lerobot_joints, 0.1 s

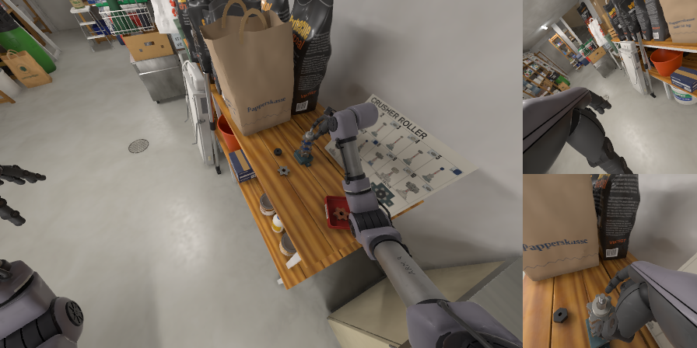R joints 39 26 87 24 -86 46, 656 -425 172, 22 41 -88, 79 -60 -8, 31, tips 14 15 124, 23 79 125, 5 43 74, -11 40 65, -27 38 59. L joints 54 27 96 28 -113 3, 593 425 311, 0 0 -100, -100 0 0, 96, tips 15 12 123, 26 -105 124, 5 -106 125, -16 -106 122, -40 -102 103. Torso joints 801. Base. Camera 226 -25 682, 52 -20 -83, -36 -93 0
{"right_j1.pos": 39.2, "right_j2.pos": 25.5, "right_j3.pos": 87.4, "right_j4.pos": 23.7, "right_j5.pos": -85.7, "right_j6.pos": 45.9, "right_grip.pos": 33, "right_thumb_x.pos": 14.4, "right_thumb_y.pos": 14.7, "right_thumb_z.pos": 124.3, "right_index_x.pos": 23.4, "right_index_y.pos": 78.6, "right_index_z.pos": 125.4, "right_middle_x.pos": 5.0, "right_middle_y.pos": 43.5, "right_middle_z.pos": 73.6, "right_ring_x.pos": -11.3, "right_ring_y.pos": 40.0, "right_ring_z.pos": 65.4, "right_little_x.pos": -27.1, "right_little_y.pos": 37.6, "right_little_z.pos": 59.2, "left_j1.pos": 54.4, "left_j2.pos": 26.9, "left_j3.pos": 96.2, "left_j4.pos": 28.0, "left_j5.pos": -112.9, "left_j6.pos": 3.1, "left_grip.pos": 100, "left_thumb_x.pos": 15.0, "left_thumb_y.pos": 12.0, "left_thumb_z.pos": 123.1, "left_index_x.pos": 25.9, "left_index_y.pos": -105.4, "left_index_z.pos": 124.4, "left_middle_x.pos": 5.0, "left_middle_y.pos": -106.2, "left_middle_z.pos": 125.3, "left_ring_x.pos": -16.1, "left_ring_y.pos": -106.3, "left_ring_z.pos": 121.7, "left_little_x.pos": -39.7, "left_little_y.pos": -102.0, "left_little_z.pos": 103.2, "t1.pos": 801.1, "forward.pos": 0.0, "left.pos": 0.0, "turn_left.pos": 0.0}

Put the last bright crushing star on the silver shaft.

{"right_j1.pos": 36.8, "right_j2.pos": 30.4, "right_j3.pos": 95.3, "right_j4.pos": 28.9, "right_j5.pos": -90.4, "right_j6.pos": 49.1, "right_grip.pos": 36, "right_thumb_x.pos": 14.5, "right_thumb_y.pos": 12.1, "right_thumb_z.pos": 124.3, "right_index_x.pos": 23.3, "right_index_y.pos": 80.1, "right_index_z.pos": 125.4, "right_middle_x.pos": 5.0, "right_middle_y.pos": 43.5, "right_middle_z.pos": 73.8, "right_ring_x.pos": -11.5, "right_ring_y.pos": 40.1, "right_ring_z.pos": 65.3, "right_little_x.pos": -27.1, "right_little_y.pos": 37.6, "right_little_z.pos": 59.3, "left_j1.pos": 54.4, "left_j2.pos": 26.9, "left_j3.pos": 96.2, "left_j4.pos": 28.0, "left_j5.pos": -112.9, "left_j6.pos": 3.1, "left_grip.pos": 100, "left_thumb_x.pos": 15.0, "left_thumb_y.pos": 11.9, "left_thumb_z.pos": 123.1, "left_index_x.pos": 25.9, "left_index_y.pos": -105.4, "left_index_z.pos": 124.4, "left_middle_x.pos": 5.0, "left_middle_y.pos": -106.2, "left_middle_z.pos": 125.3, "left_ring_x.pos": -16.1, "left_ring_y.pos": -106.3, "left_ring_z.pos": 121.7, "left_little_x.pos": -39.7, "left_little_y.pos": -102.0, "left_little_z.pos": 103.2, "t1.pos": 801.0, "forward.pos": 0.1, "left.pos": 0.1, "turn_left.pos": 0.0}
